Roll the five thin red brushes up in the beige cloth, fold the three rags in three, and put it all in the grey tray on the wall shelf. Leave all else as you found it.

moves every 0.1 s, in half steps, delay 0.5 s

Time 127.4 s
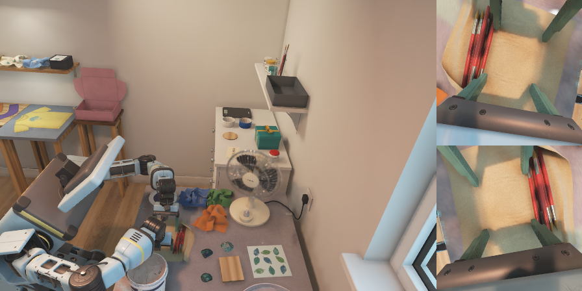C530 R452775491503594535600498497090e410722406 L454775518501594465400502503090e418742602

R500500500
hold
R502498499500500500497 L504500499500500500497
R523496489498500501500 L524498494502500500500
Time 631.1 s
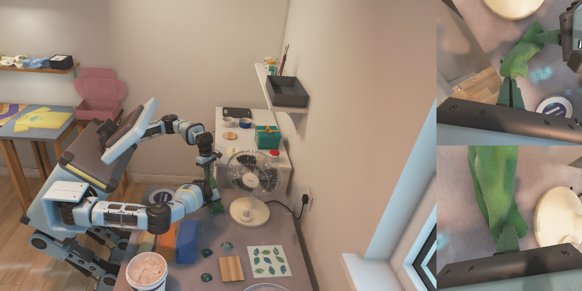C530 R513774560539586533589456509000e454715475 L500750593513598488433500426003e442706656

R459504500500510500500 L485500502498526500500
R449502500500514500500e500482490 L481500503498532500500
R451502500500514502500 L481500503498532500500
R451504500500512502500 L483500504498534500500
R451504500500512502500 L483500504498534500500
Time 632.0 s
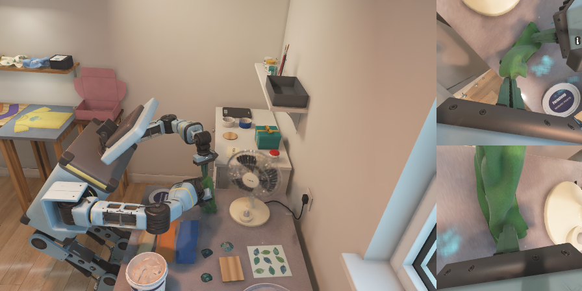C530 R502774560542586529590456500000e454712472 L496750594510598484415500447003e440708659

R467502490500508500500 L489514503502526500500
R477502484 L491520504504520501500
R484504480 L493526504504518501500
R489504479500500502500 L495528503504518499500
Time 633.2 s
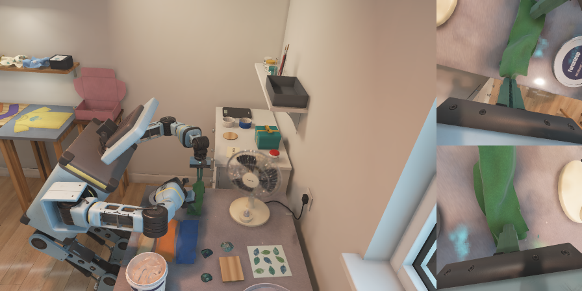C530 R485774553546586524589456488000e453710465 L489760596500599485400500497003e438713661

R499502485 L500528500504504501500
R501502486 L500528500504504501500
R501502486 L500528502504504499500
R501504488 L500526502
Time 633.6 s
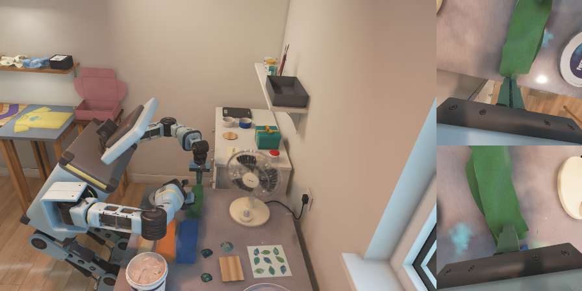C530 R485774550546586524589456488000e452710462 L488766596500599488400500500003e438715661

R500502492 L500516500502502500500
L500506500
hold
hold
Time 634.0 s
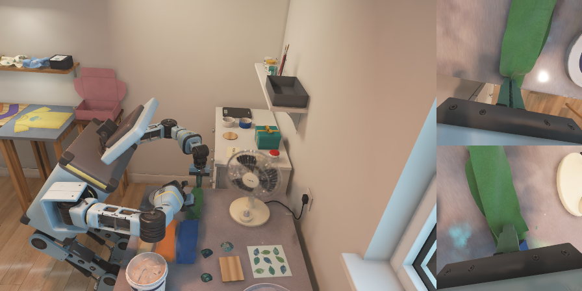C530 R485774547546586523589456487000e452710459 L488772596500600491400500503003e439717660

L500506500502500499500
L500510500504500499500
L500508500
L500502500502500500500
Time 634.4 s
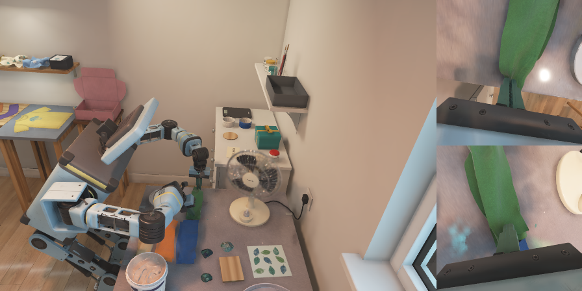C530 R485774546546586524589456488000e451710458 L488774596499600492400500503003e439718660

hold
hold
R500494498 L500494500500500500540
R499484496 L500486500500500500540
R499472494501498506500 L501476502498500500538
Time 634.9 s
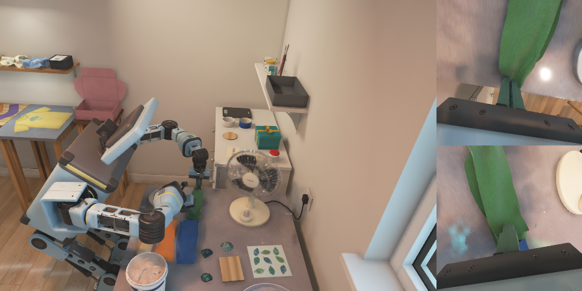C530 R485774546546586524589456488000e451710458 L488776596500600494400500503003e440718659

R499466489501496511500 L501468502496500501500
R496462483501496513500 L499462504494500501500
R494460476502496515500 L498462508494500501500
R494464466503492519500e482478456 L499464512488500499500
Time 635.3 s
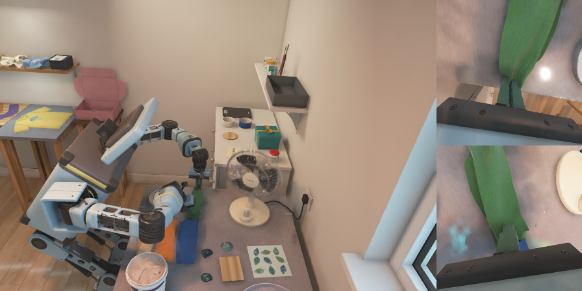C530 R485773546545586523589456488000e451709458 L488775596499600494400500503017e440717659

R495466455507490522500 L499468514484500500500
R492468449509490523500 L498468518481500502500
R493472447509490521500 L497472520483500502500
R494484466505494514500 L497484514489500501500
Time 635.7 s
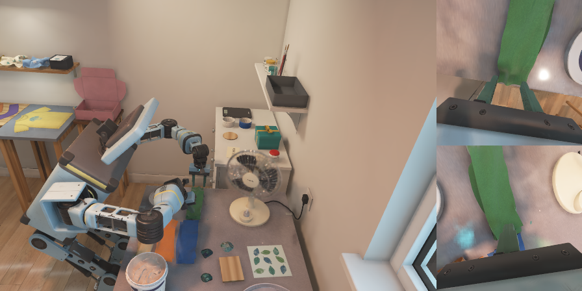C530 R484766543538589525592463490000e449705453 L488768597500600491400500503048e438715661

R497496487 L499496504
R500502500
hold
hold
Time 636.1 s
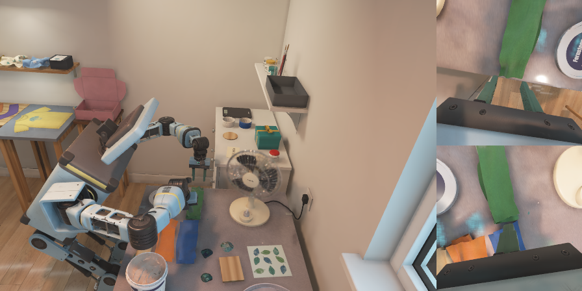C530 R482758533522592532598479495000e444704441 L488760600499598479400500503048e433714666

hold
R506514524488500507535 L500514492505500495488
R515526547478502515500 L502528482512500493500
R519532556473504518500 L505536481514500493500e516500483
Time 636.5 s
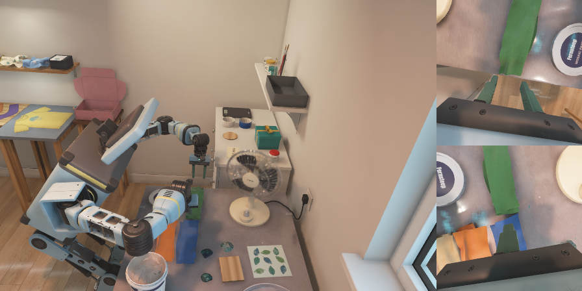C530 R482757530517593534598483496000e443704440 L488759602499597476400499503048e433715667

R517532549473504516500 L504534483512500493500
R513532540481502512500 L502530484511500497500
R510532533488500507500 L499528487509500504500
R509532523490500506500 L500528492509500506500
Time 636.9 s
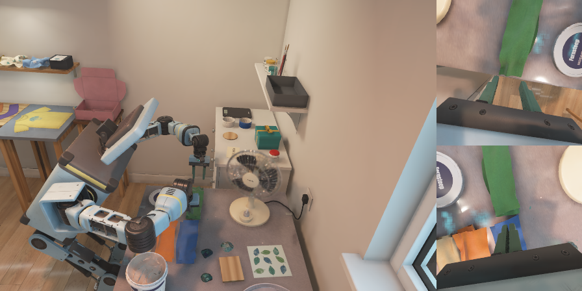C530 R483760535512596526599488497018e448703449 L488762600501598480400502503036e434715666

R506530518492500506500 L499526494509500506500
R503528511 L499524496
R502526507 L499522498
R501524504 L500522500
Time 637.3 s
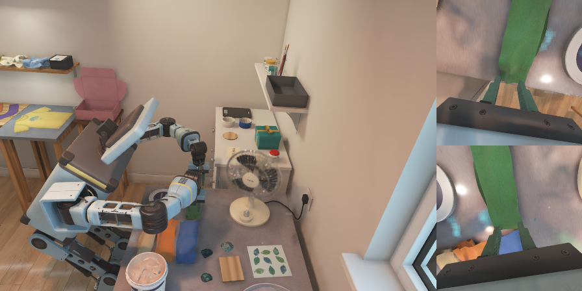C530 R486767544503599511600497497035e453705468 L488769596503599488400503504036e438716662

R500522502 L500522500
L500514500502500500500
hold
L500508500
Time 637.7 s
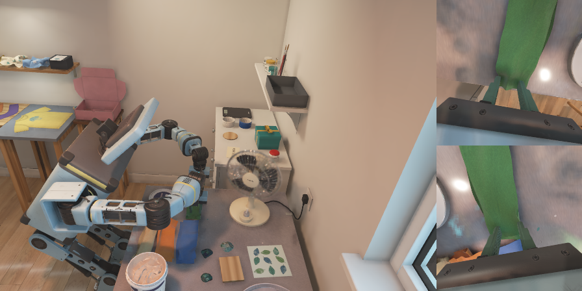C530 R487773547500600508600500497035e454708474 L488774595500600492400500504036e440718659

hold
R502502499498500500500
R502494499
R500484500
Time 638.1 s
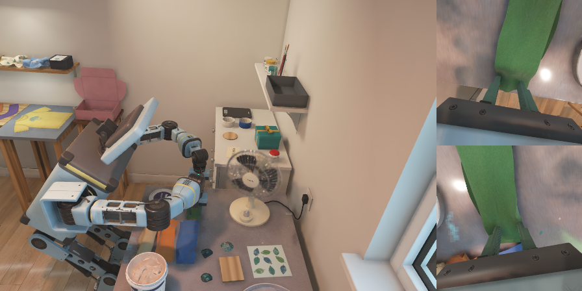C530 R487775547500600508600500497035e454710474 L488776595500600493400500504036e440719659

R492486500
R485494501
R487506501
R496510501
R500514500e501500504
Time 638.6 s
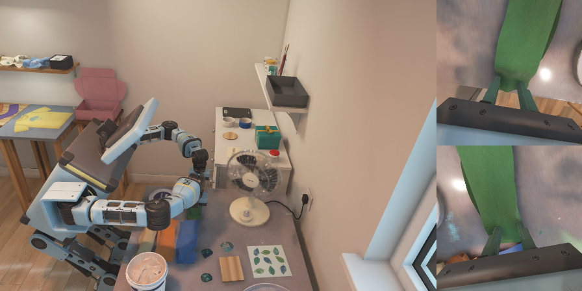C530 R487774547500600507600500497035e454709474 L488776595500600493400500504036e440719659

R500514500
hold
hold
hold
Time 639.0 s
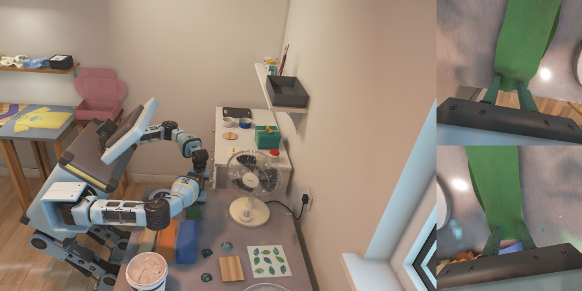C530 R485774547501600507600500496035e454709473 L488776595500600493400500504036e440719659

R500506500500500500497 L500508500500500500497
R500504500 L500506500500500500496
R502504500500500502497
L502506500500500500497
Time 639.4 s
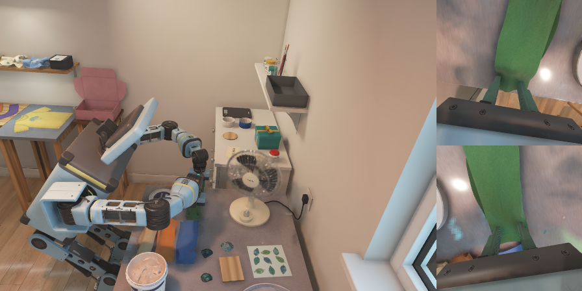C530 R485775547501600507600500496035e454708473 L488776595500600493400500504036e440719659

R500504500500500500497
L500506500500500500497
R500504498500500500497
L500506500500500500497
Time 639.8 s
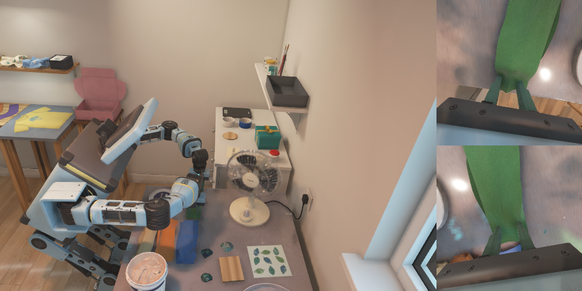C530 R485775547500600507600500496029e454708474 L488776595499600493400500504032e440719659

R502504500500500500497
L502506500500500498497
R500504500500500500497
L500506500500500500497
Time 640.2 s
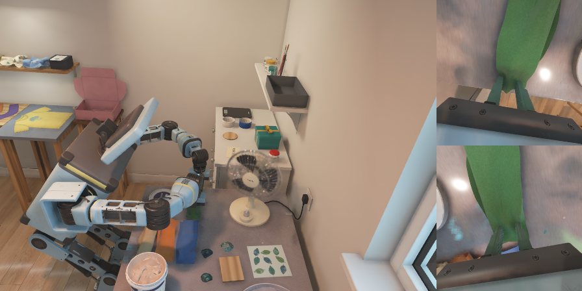C530 R485775547500600507600500497024e454708474 L488776595499600493400499504027e440719659

R500504498500500500497
L502506500500500500497
R500504500500500500497
L502506500500500500497
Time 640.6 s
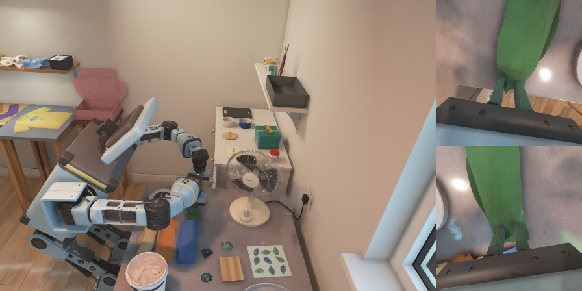C530 R485775547500600507600500497018e454708474 L488776595500600493400500504021e440719659

R500504500500500502497
L500506500500500500497
R502504500500500500497
L500506500500500500497
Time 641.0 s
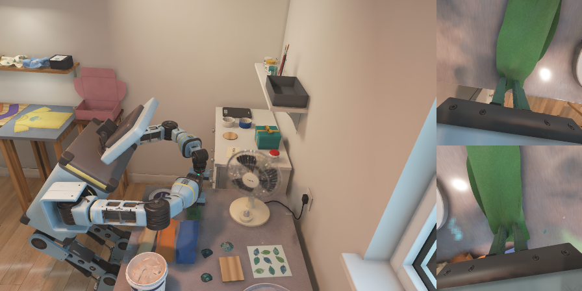C530 R485775547501600507600500497013e454708473 L488776595499600493400500504016e440719659

R500504500500500500497
hold
hold
hold
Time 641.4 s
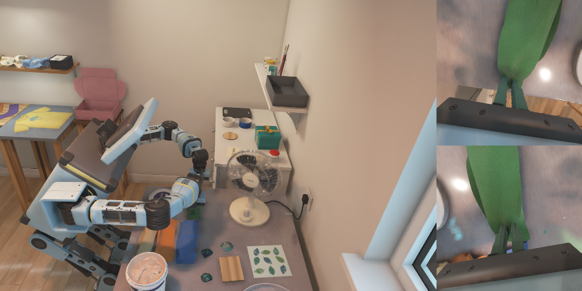C530 R485775547500600507600500497005e454708474 L488776595499600492400500504010e440719659

hold
R500504498500500500508
hold
hold
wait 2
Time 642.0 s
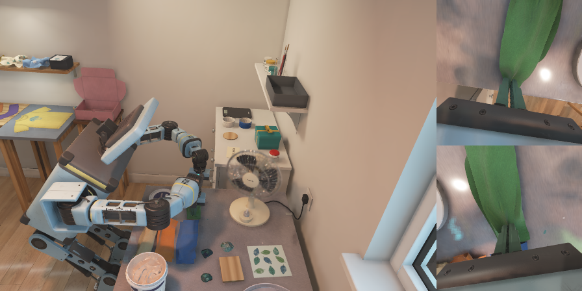C530 R485775547501600507600500496002e454708474 L488776595500600492400500504006e440719659

R500496500 L500498502500500500497
R500486500502500500500 L500490502
R500476500 L498478500498500500500
R499468498502500500500 L499466498
R499456498504500501500 L498454500496500501500
R499446498506500501500 L496444499494500501508e494474509
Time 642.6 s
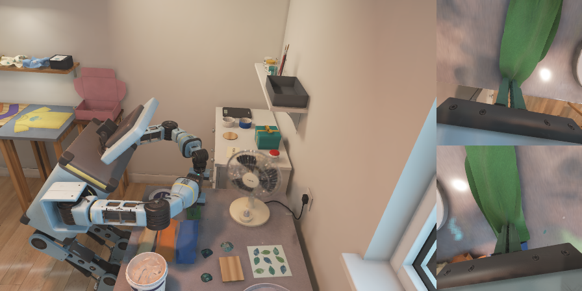C530 R485775547501600507600500496003e454708473 L488776595500600492400500504003e440719659

R499438496506500499500 L495436497494500501500e494470509
R497430497506500499500 L493430496494500501500e497472503
R495428497506500501500 L493428496494500501500e498472501
R493428496506500501500 L490428498494500501500
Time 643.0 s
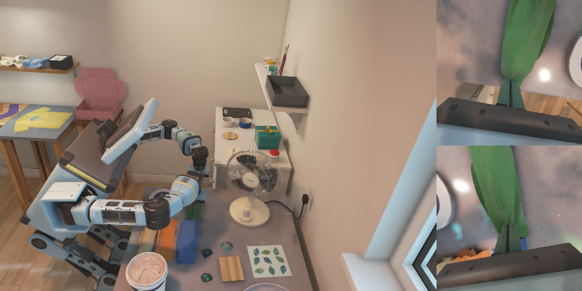C530 R484768547500600510600500496003e454705471 L488769595499600491400500504003e439716660

R486432497504500499500 L484430498
R480430497502500499500 L480430499496500501500
R476430498502500500500 L477430501
R473432500504500501500 L475430500
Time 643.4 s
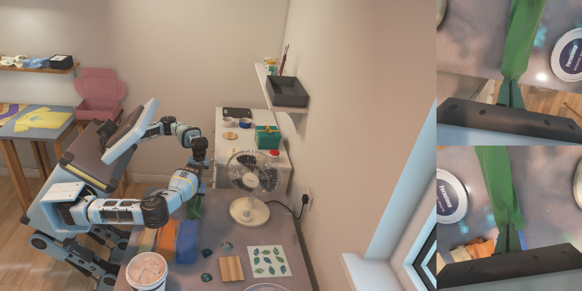C530 R484753546500599514600500496003e452699468 L486755595499599486400500504004e438710661

R473432500e486462490 L471430499498500500500
R476436498502500500500 L474436498496500501500
R484458500502500500500 L484460500
hold
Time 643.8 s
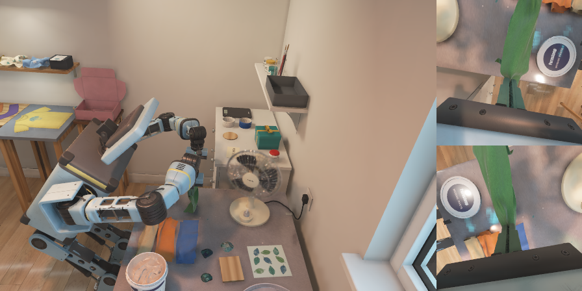C530 R480738546501599517600500496003e450692465 L482739594499598483400500503004e437705662

hold
hold
L500500500
hold
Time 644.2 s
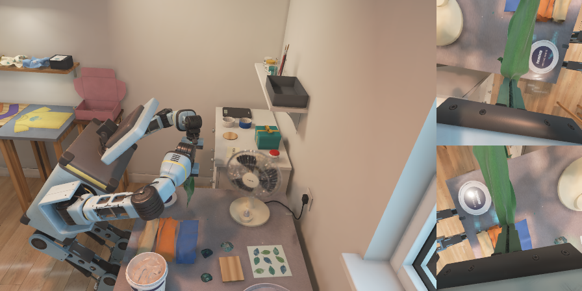C530 R475726545501598519600500497003e448685464 L477727594499598481400500504004e435700663

hold
hold
hold
hold
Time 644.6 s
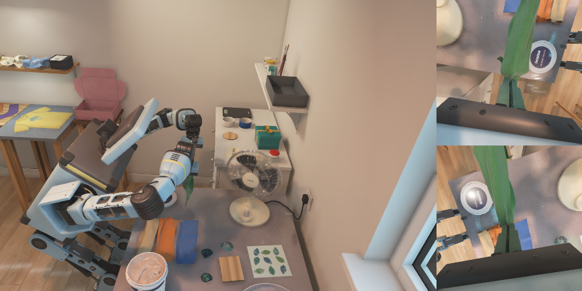C530 R475726545501598519600500496003e448685464 L477727594499598481400499504004e436700663

hold
hold
hold
R480504497500500500506 L480504497500500498506e489494510
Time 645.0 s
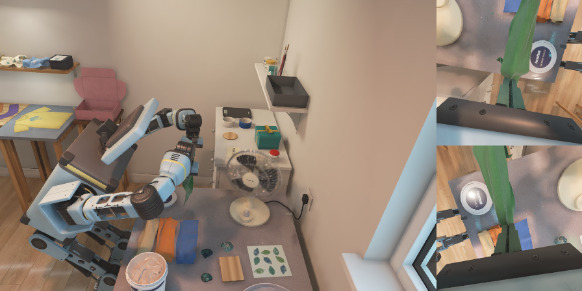C530 R475726545501598519600500496003e448685464 L477727594499598481400499504004e435700663

R462510495 L462510495
R460514494 L460514494500500500500
R472520497 L472520495
R495528497498500501500 L495528497502500500500
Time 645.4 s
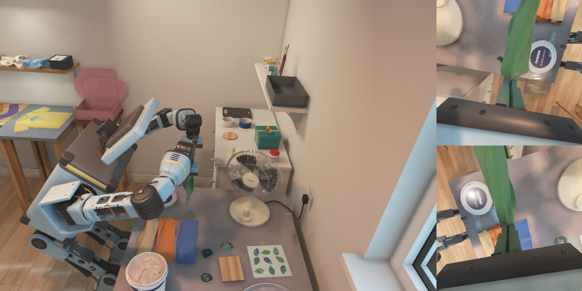C530 R475726545501598519600500496003e448685464 L477727594499598481400499504004e436700663

R513536497496500501500 L513536499504500501500
R530544497496500501500 L529544499504500501500
R538550497496500501500 L539550499504500499500
R544554498 L544554498
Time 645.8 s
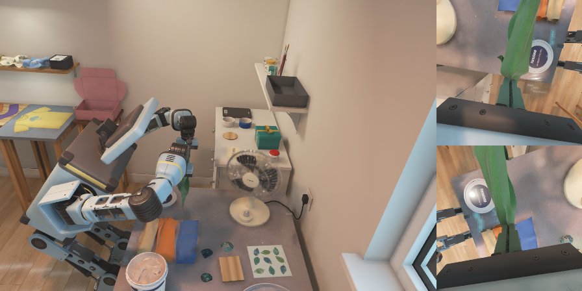C530 R468729544501598519600500496003e447686460 L470730593499598481400500503003e433700666

R544558498 L544558498
R544562498500498498500 L544560498
R544562498 L544562496e514522487
R542560498498500500500e508526516 L544560498502500499500e514518485
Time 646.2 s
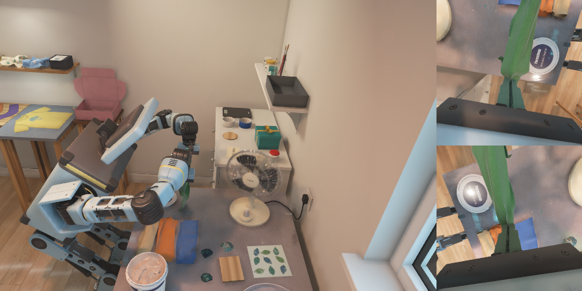C530 R473738544500599516600501496003e449690462 L475739593499599484400499503003e435704664

R540560497496500499500 L539558499504500499500e517518480
R537556499494500499500 L537556499504500499500
R533554498494500499500 L533554498504500499500
R529546499494500499500 L529546499504500499500
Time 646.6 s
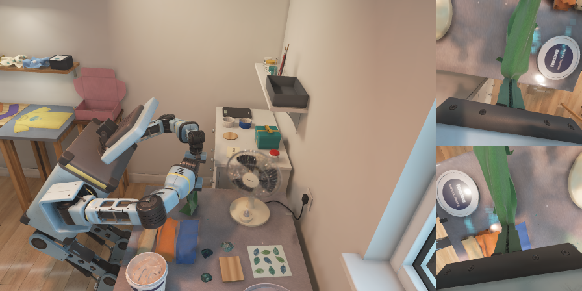C530 R482751544500599516600501497003e452698464 L485752592499599484400500503003e439709661

R525540498494500501500 L525540500506500499500
R521534499 L521534499506500499500
R517530498496500499500 L517530498506500499500
R511522499496500499500 L513526499
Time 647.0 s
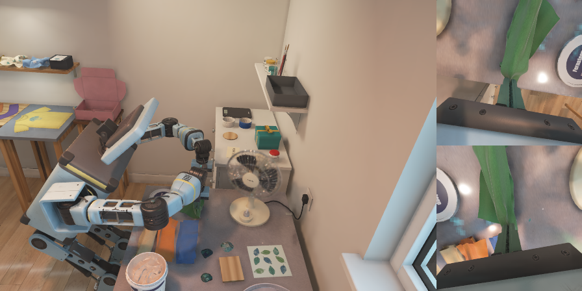C530 R490763543500599512600500497003e453704469 L493764592499599487400500504003e442714656

R508514502 L508522500502500499500
R506510501 L506518501
R504508499 L504514501
L502508500
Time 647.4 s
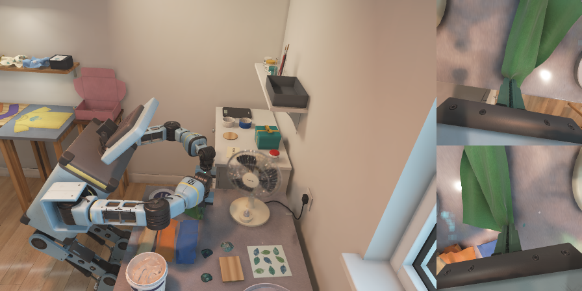C530 R495771543500600509600500497003e454708473 L498772592499600492400499503003e445717652

hold
hold
L500500500500500500517
hold
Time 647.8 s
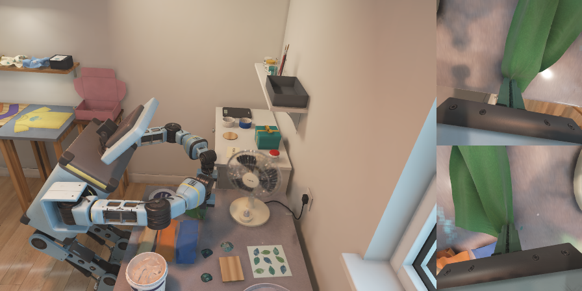C530 R496773543500600508600500497003e454710475 L499776592500600493400500503003e446718651

hold
hold
hold
hold
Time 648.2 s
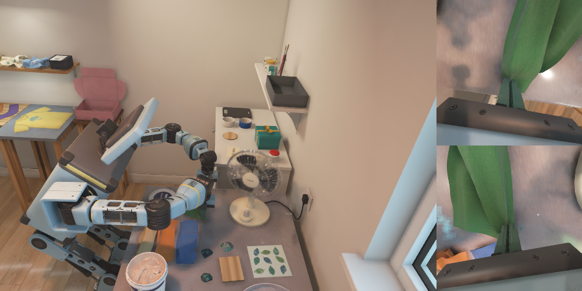C530 R497773543500600508600500497003e454710475 L499776592500600493400500503012e446718651

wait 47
L500500502
L501500513
L501500523
L500500516
hold
L500500500
hold
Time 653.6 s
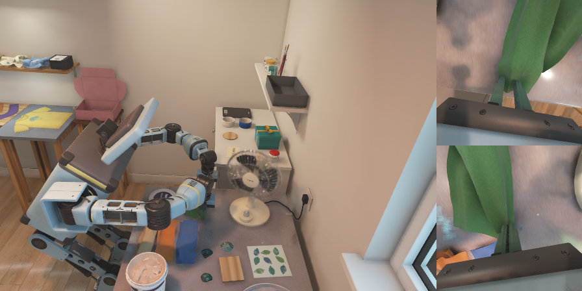C530 R497773543500600508600500497003e454710475 L499776592500600493400500504020e445718651

L500500500500500500497
L502502500500500500508
L504504501500500500497
hold
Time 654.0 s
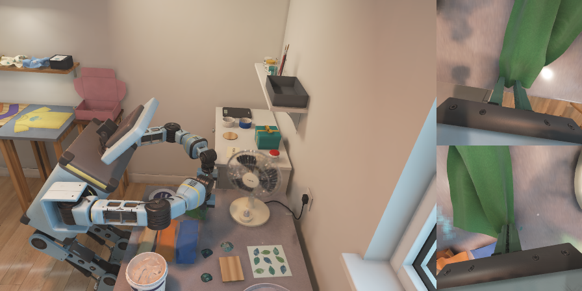C530 R497773543500600508600500497003e454710475 L499776595500600493400500504020e445718653

L500502500500500500497
hold
L500500500500500500497
hold
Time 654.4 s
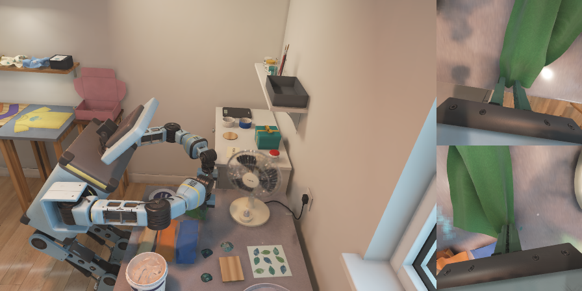C530 R497773543500600508600500497003e454710475 L500776595500600493400500503014e445719652

L500502500500500500497
hold
hold
R500496502 L498494500
